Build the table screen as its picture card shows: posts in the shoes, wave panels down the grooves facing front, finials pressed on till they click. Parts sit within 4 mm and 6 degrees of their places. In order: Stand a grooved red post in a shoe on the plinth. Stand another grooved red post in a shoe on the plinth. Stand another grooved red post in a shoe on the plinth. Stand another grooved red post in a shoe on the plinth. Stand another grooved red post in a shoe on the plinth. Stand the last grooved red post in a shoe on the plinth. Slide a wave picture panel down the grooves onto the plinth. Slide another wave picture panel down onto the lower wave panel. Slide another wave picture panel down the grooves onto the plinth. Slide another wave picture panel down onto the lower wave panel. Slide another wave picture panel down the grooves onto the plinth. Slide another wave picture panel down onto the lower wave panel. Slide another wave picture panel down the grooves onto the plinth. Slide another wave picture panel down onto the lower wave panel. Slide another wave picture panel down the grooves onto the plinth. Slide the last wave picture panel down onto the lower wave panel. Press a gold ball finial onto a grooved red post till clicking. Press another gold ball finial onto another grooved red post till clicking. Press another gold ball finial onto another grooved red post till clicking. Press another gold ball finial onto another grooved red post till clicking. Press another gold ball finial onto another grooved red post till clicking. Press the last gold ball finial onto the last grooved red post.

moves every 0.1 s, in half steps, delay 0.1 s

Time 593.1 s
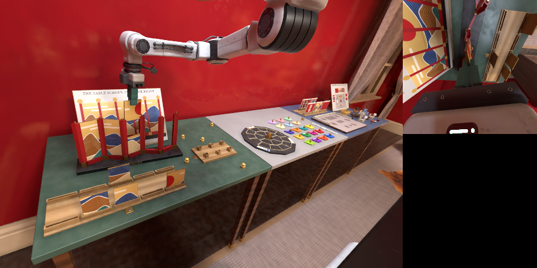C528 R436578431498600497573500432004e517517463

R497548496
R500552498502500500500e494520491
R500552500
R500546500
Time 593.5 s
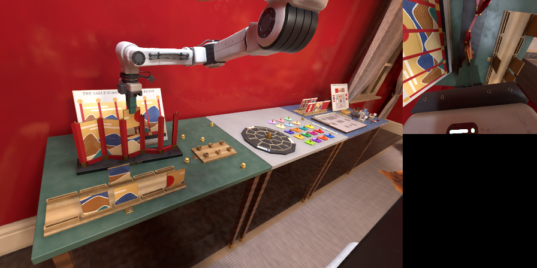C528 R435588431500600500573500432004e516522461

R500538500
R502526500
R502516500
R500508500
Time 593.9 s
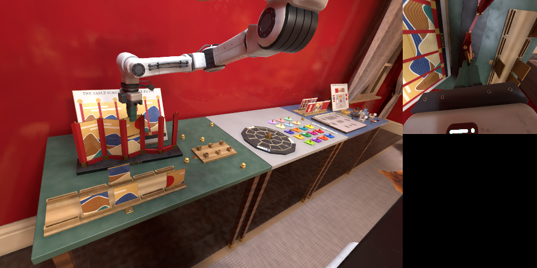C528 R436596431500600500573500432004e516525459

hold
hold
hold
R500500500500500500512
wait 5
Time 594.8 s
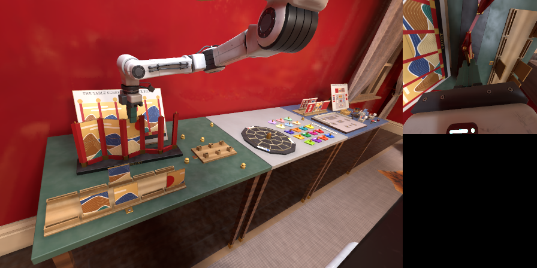C528 R435596431500600500573500432004e516526459

hold
hold
R500498498
R500486500
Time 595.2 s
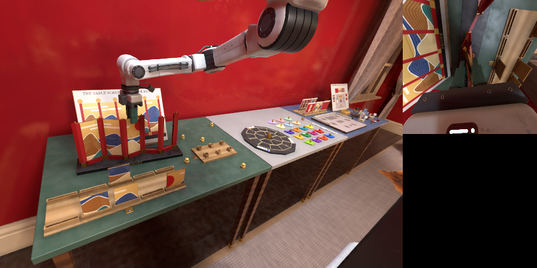C528 R435596431500600500573500432016e516526459

R500468500
R500440500
R501418494e496456515
R499410482500502500500e488450512
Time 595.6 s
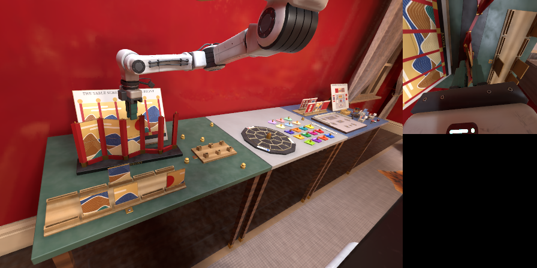C528 R435587431500600500573500432016e516520461

R498418464500504498504
R498452438500506498500
R496490416500508500500
R495526408500508500500
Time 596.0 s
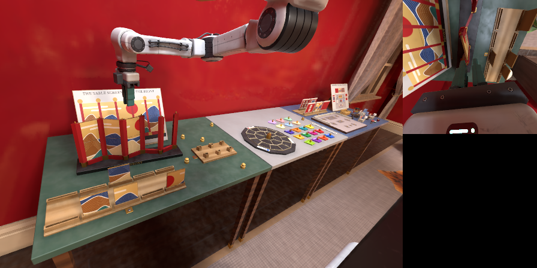C528 R435574421500600501571500429016e510516460

R494546406500508500500e458532465
R494554406498508500500e459538460
R495556408498510500500e460542456
R495556410500510500500e459542452
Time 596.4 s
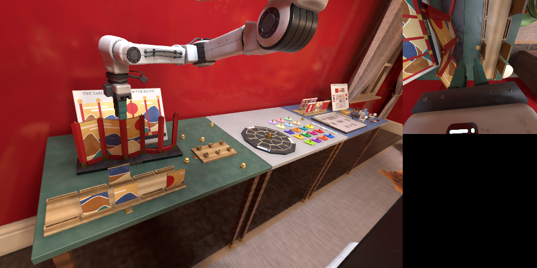C528 R433583401500600500566500425020e501524452

R495556408500508500500e459540448
R495556408500508500500e460540444
R495556408500508502500e464540441
R495556408500508502500e467540439
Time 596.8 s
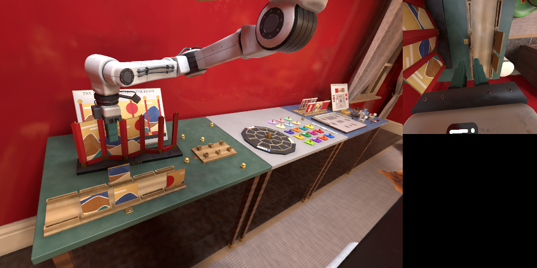C528 R432596382501600500561500421020e492532440

R495556408500508500500e467538435
R495556408498510500500e468536432
R495556410498508502500
R497552419500508502500
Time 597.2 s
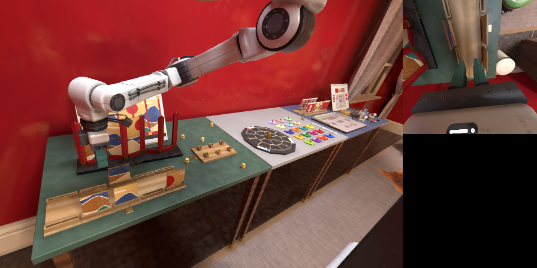C528 R431608362501600500556500417020e485540425

R495550434500506502500
R498552462
R500552486
R500544498
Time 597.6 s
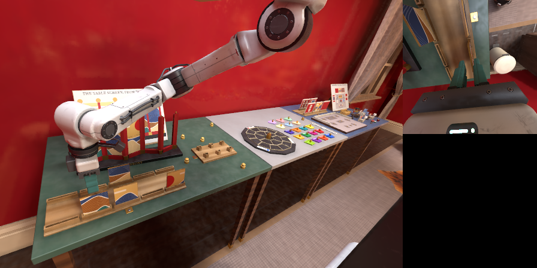C528 R430619351500600500553500415020e484546415

R500532500e503506491
R500518500500500500500
hold
hold
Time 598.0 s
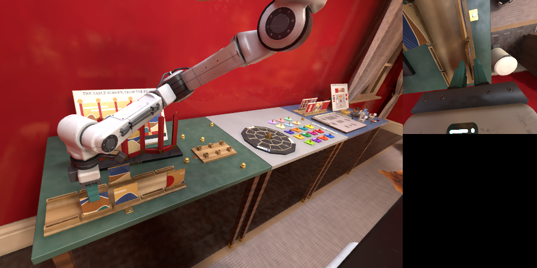C528 R430625350500600500553500415020e484547414

hold
hold
R500498500500500500480
hold
hold
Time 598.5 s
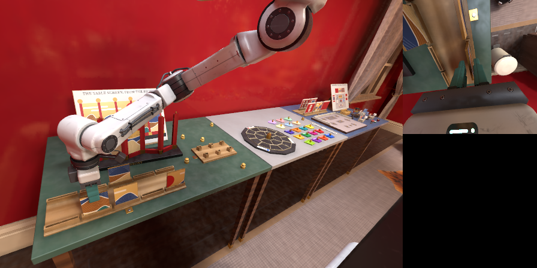C528 R430625350500600500553500415017e484547414

hold
hold
hold
R500498500
R500484500
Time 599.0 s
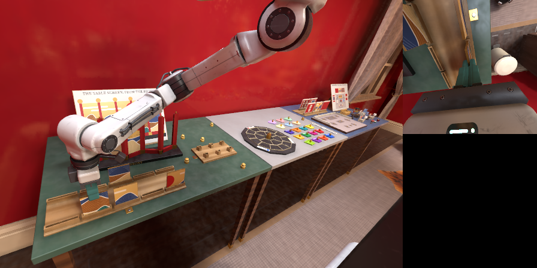C528 R430625350500600500553500415004e484547414

R500466502
R501438506
R504414513500502500500e493468534
R509404531500506500500e502464550
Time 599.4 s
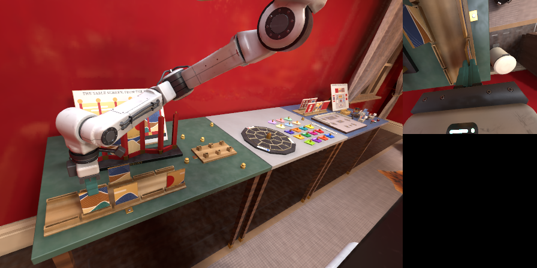C528 R430616351500600500553500415004e483543419

R515408552498508500500e515468562
R521424576498510500500
R525440589498512502500
R526450597500514502500
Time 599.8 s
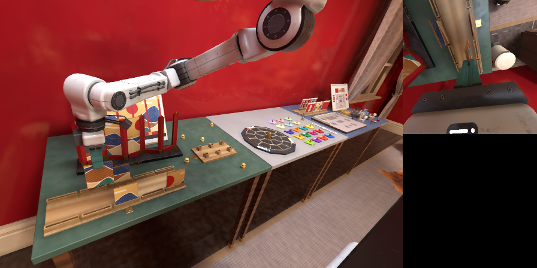C528 R434598364498600499547500412004e490538434

R529456601500514502500
R529458603498514502500e565478572
R529458601498514502500
R527458601500514500500
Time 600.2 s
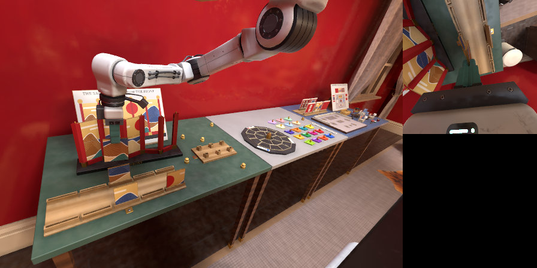C528 R440588385495600498538500407004e504534449

R527458601500514500500
R527458601498514502500
R529458601499514504500
R529458601500514502500e574472542
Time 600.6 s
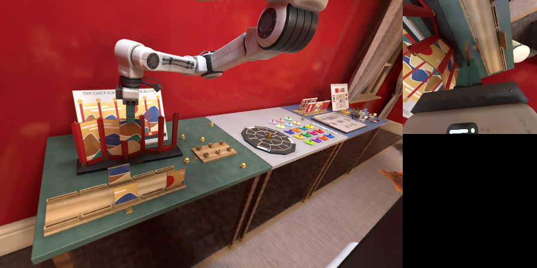C528 R446579406494600498528500404004e520530459

R527458601500514502500e569468537
R527458601500514502500e568470531
R526458597498514502500e567474525
R525464585500512502500
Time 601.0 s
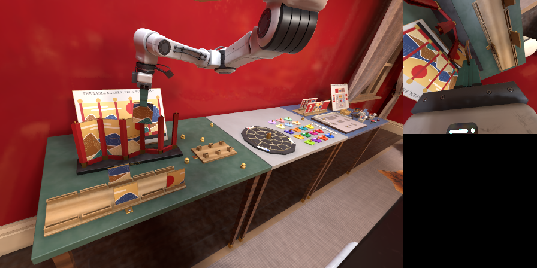C528 R452570428491600498518500402004e535524466

R520472570500508502500
R511492543500506502500
R506508521
R501510506
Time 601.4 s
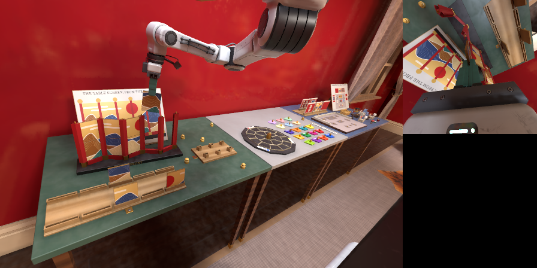C528 R455567440490599498512500401004e542522467

hold
hold
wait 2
R500510500
R502520498
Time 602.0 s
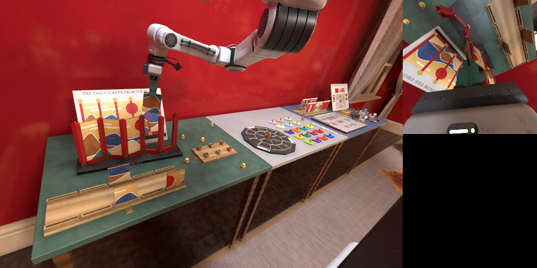C528 R455568441490599499512500401004e542523467

R502520498500500498500
R502514500
R502508500
R502506500
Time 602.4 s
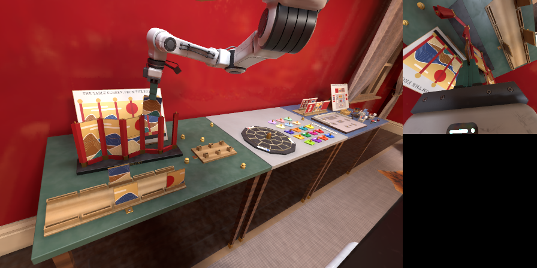C528 R455572441491600499512500401004e542525467

R504504501
R504506501
R502506500
R498508498501500496500
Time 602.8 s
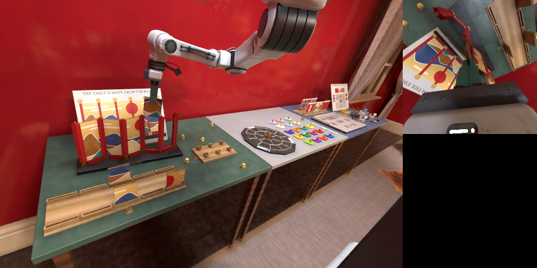C528 R456573441491600499512500401004e543526466

R494512499503500491500
R490518500502500488500
R489530498500500488500
R492540499500500490500
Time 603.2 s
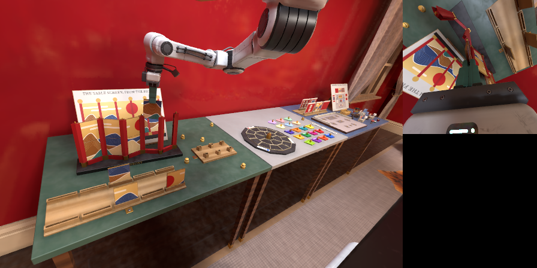C528 R454576441497600500512500401004e537525466

R496550499e488514492
R500558498e498520490
R502568498
R500576500
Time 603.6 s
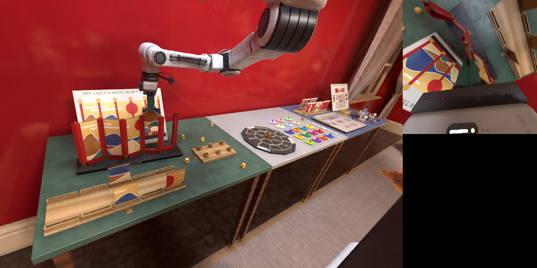C528 R454588440501600500512500401004e536530463

R500578500
R500572500
R500562500
R500550500e498518490
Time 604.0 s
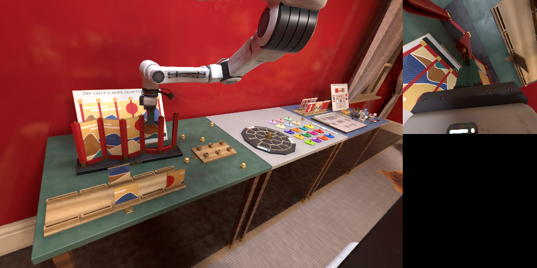C528 R454604441501600500512499401004e537538460

R502536500e497510494
R500522500
R502512500
hold
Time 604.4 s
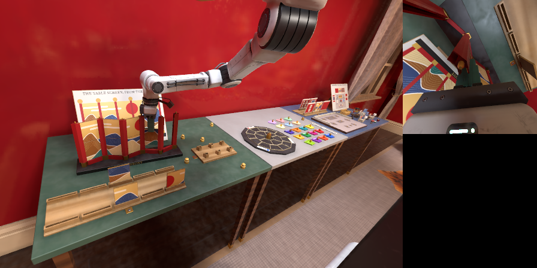C528 R454611441501600500512500401004e536539459

hold
hold
R500498500500500500512
hold
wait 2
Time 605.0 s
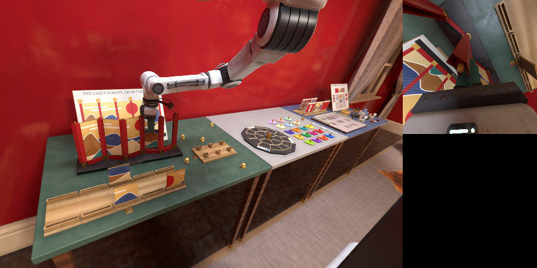C528 R454611440501600500512500401006e537539459

hold
hold
R500492500
R500478500
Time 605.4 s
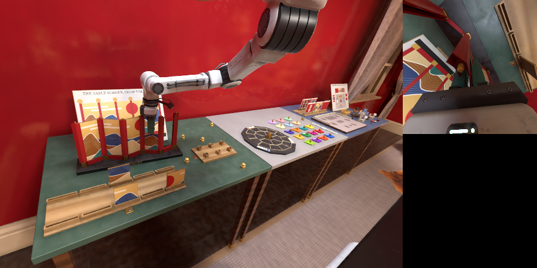C528 R454611440501600500512500401016e537539459

R500452500
R500424500
R500402498e496456523
R500394498e494448525
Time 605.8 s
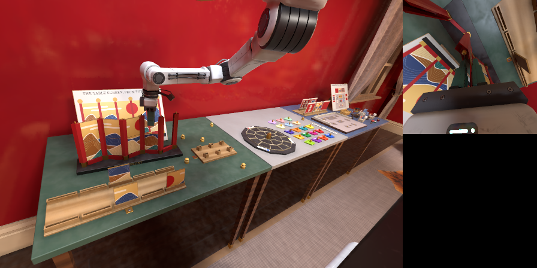C528 R454596441500600500512500401016e537533462

R505394493500498500500e494448523
R511400484500496500500
R523426468500492498504
R536466447500488498500
